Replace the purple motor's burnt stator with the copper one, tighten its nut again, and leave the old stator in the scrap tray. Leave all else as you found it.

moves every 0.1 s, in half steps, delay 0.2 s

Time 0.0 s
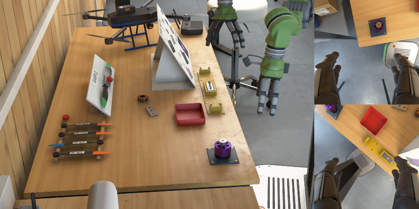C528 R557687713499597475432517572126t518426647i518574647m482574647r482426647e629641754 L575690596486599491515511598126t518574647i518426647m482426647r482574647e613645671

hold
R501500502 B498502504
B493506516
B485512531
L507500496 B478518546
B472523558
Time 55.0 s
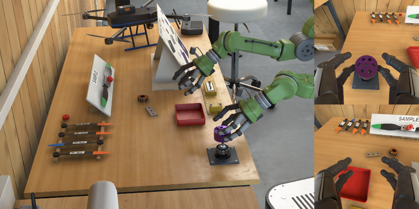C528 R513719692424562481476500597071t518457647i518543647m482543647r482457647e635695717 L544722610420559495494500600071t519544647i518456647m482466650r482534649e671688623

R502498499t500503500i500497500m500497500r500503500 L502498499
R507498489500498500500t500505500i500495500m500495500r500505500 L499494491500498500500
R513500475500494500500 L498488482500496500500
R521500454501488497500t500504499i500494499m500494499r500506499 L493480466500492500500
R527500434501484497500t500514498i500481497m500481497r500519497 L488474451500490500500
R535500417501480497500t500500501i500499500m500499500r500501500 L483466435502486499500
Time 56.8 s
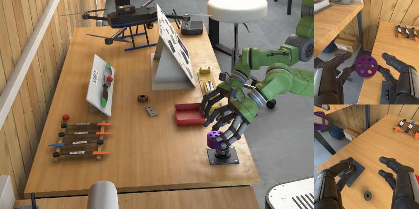C528 R539721627442562446432500573060t518462647i518538647m482538647r482462647e631694713 L535705576423559476469500595071t519544647i518456647m482466650r482534649e653685619

R521522458496486505500
R513518475497490502500
R507514489498494501500
hold
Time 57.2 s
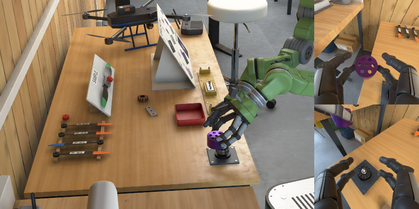C528 R545725613448559438423500564060t518462647i518538647m482538647r482462647e629696710 L535705576423559475469500595071t519544647i518456647m482466650r482534649e653685619

hold
hold
hold
R500500500
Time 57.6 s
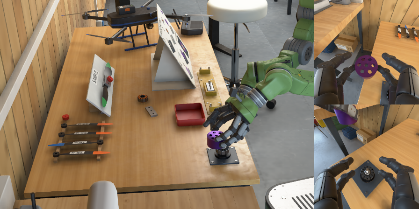C528 R546727612449558436421500562060t518462647i518538647m482538647r482462647e629696710 L535705576423559475469500595071t519544647i518456647m482466650r482534649e653685619

L501496502
hold
hold
L502498503
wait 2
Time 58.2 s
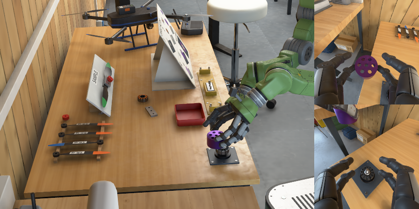C528 R546727611449558436421500562060t518462647i518538647m482538647r482462647e628696710 L535705576423559475469500595071t519544647i518456647m482466650r482534649e653685619

R501504502
R500510500
R498520497
R495526496
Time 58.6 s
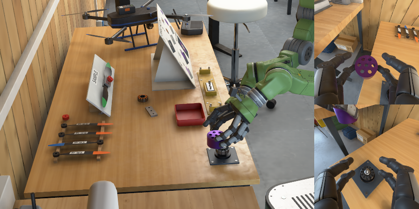C528 R546728611449558436421500562060t518462647i518538647m482538647r482462647e628696710 L535705576423559475469500595071t519544647i518456647m482466650r482534649e653685619

R495528496
R495528496497498499500
R497520495
R499516498500500500500
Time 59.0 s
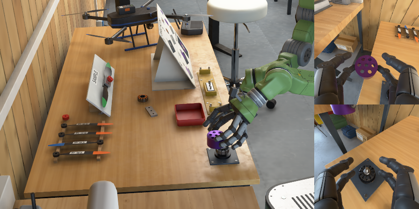C528 R545734610450558436421500562060t518462647i518538647m482538647r482462647e627697709 L535705576423559475469500595071t519544647i518456647m482466650r482534649e653685619

hold
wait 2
R501500502
Rm500492500r500508500
Rm500493502r500507502
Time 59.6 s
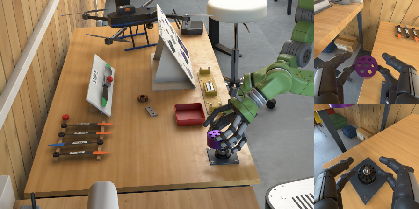C528 R544737610450558435421500561060t518462647i518538647m482538647r482462647e627698708 L535705576423559475469500595071t519544647i518456647m482466650r482534649e653685619

Rm500494503r500506503
Rm500493502r500507502
Rm500490501r500509501
Rm500489500r500511500
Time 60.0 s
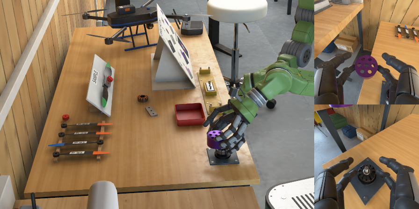C528 R544737610450558435421500561060t518462647i518538647m482532649r482468649e627698708 L535705576423559475469500595071t519544647i518456647m482466650r482534649e653685619

Rm500488499r500512499
Rm500488498r500512498
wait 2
R501488502
R501476502
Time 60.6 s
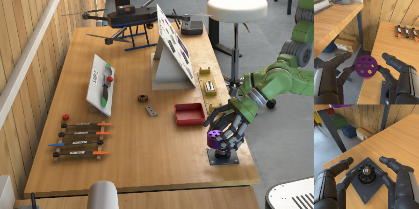C528 R544737610450558435421500561060t518462647i518538647m482528650r482472650e627698708 L535705576423559475469500595071t519544647i518456647m482466650r482534649e653685619

R500462500
R502454499
R503452501
R501454502
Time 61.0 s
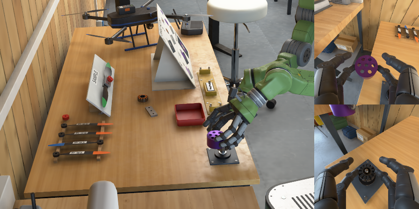C528 R544732610450558435421500561060t518462647i518538647m482528650r482472650e627697708 L535705576423559475469500595071t519544647i518456647m482466650r482534649e653685619

R501460502
R501468502
hold
R501494502
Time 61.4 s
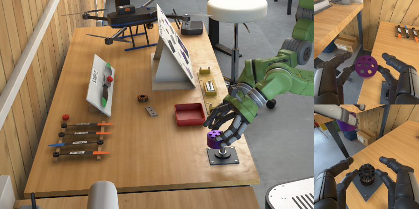C528 R544723610450558435421500561060t518462647i518538647m482528650r482472650e627695708 L535705576423559475469500595071t519544647i518456647m482466650r482534649e653685619

hold
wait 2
R497498511500502500500
R491496524500504500500
R484496543502508499500
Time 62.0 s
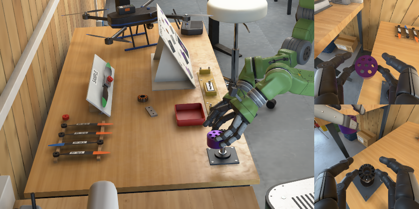C528 R544722610450558435421500561060t518462647i518538647m482528650r482472650e626695707 L535705576423559475469500595071t519544647i518456647m482466650r482534649e653685619

R475494558502510499500
R468494577502514499500
R462496590502518499500
R459494594502518499500
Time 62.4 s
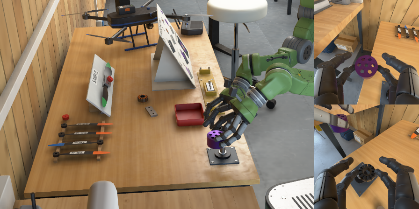C528 R540721618447559438424500565060t518462647i518538647m482528650r482472650e628695710 L535705576423559476469500595071t519544647i518456647m482466650r482534649e653685619

R458494595500518500500
R459496596500520500500
R459494596501520502500
R459494596501518502500e509506506 Le500498500
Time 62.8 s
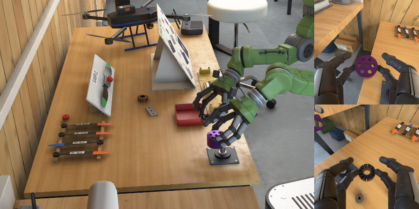C528 R532721637441559446433501574060t518462647i518538647m482528650r482472650e632694715 L535705576423559476469500595071t519544647i518456647m482466650r482534649e653685619

R459494594501518502500
R462500590501518502500
R466506582501518502500
R473518566501516502500
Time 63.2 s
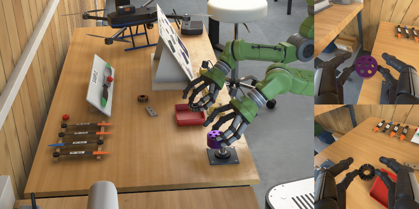C528 R522720658434559454443501582060t518462647i518538647m482528650r482472650e634695717 L535705576423559476469500595071t519544647i518456647m482466650r482534649e653684619

R480526550499512503500
R488530533499510503500
R494532520
R497524511501506502500
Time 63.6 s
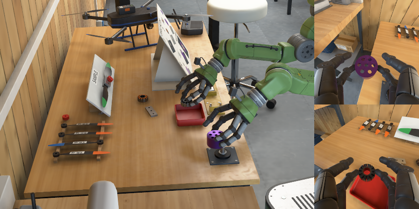C528 R516723672429558461452500588060t518462647i518538647m482528650r482472650e634696717 L535705576423559475469500595071t519544647i518456647m482466650r482534649e653684619

R500514507
R502506503
hold
hold
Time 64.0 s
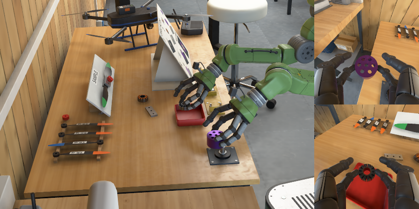C528 R515729675427558464455500590060t518462647i518538647m482528650r482472650e635697717 L535705576423559475469500595071t519544647i518456647m482466650r482534649e653684619

hold
R501508497499496498500
R500518496499490498500
R500530496498488501500
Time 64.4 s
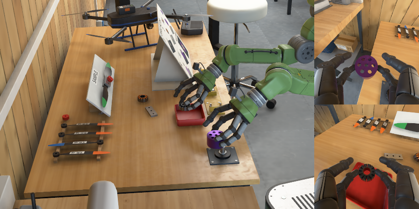C528 R515729675427558464455500589060t518462647i518538647m482528650r482472650e635697717 L535705576423559475469500595071t519544647i518456647m482466650r482534649e653684619

R501536497498490501500
R502536499
R502528499
R503518501
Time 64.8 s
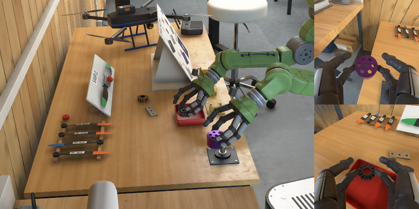C528 R514736674430558458449501586060t518462647i518538647m482528650r482472650e634698717 L535705576423559475469500595071t519544647i518456647m482466650r482534649e653684619

R503508501
hold
R503500501
hold
